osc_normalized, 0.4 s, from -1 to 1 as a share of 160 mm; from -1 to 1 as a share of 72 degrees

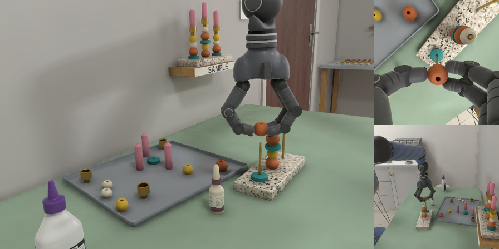R 598 -276 129, -1 0 -100, -90 -44 1, 23, tips 0 -25 158, 15 22 160, -15 20 160. Base. Camera 461 391 343, 40 -87 -27, -91 -41 -4

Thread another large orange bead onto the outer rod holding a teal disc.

[0.000, 0.003, -0.106, 0.000, 0.000, 0.000, 0.89, 0.000, 0.000, 0.000, 0.000, 0.000, 0.000, 0.000, 0.000, 0.000, 0.000, 0.000, 0.000]
